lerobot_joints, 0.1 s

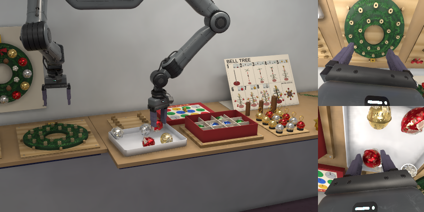R joints 5 53 -95 104 -1 -51 59, 42 -234 81, 0 0 -100, -58 82 0, 54. L joints -52 3 -10 123 17 -70 -7, 119 220 179, 0 0 -100, 0 100 0, 94. Torso joints 705. Base. Camera -1883 118 818, 93 -17 -32, -18 -98 0
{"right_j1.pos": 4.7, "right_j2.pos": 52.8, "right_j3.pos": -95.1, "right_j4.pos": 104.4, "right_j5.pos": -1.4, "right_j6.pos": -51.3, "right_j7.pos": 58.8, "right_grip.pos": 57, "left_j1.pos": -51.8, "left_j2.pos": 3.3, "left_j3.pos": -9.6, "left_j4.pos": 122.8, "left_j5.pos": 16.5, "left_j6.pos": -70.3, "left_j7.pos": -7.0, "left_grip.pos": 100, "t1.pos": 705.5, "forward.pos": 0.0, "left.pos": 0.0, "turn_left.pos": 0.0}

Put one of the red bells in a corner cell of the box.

{"right_j1.pos": 6.6, "right_j2.pos": 59.2, "right_j3.pos": -96.1, "right_j4.pos": 113.0, "right_j5.pos": -2.6, "right_j6.pos": -53.5, "right_j7.pos": 59.2, "right_grip.pos": 46, "left_j1.pos": -51.9, "left_j2.pos": 3.5, "left_j3.pos": -9.8, "left_j4.pos": 123.0, "left_j5.pos": 16.8, "left_j6.pos": -70.5, "left_j7.pos": -7.0, "left_grip.pos": 100, "t1.pos": 704.1, "forward.pos": 0.1, "left.pos": 0.0, "turn_left.pos": 0.0}
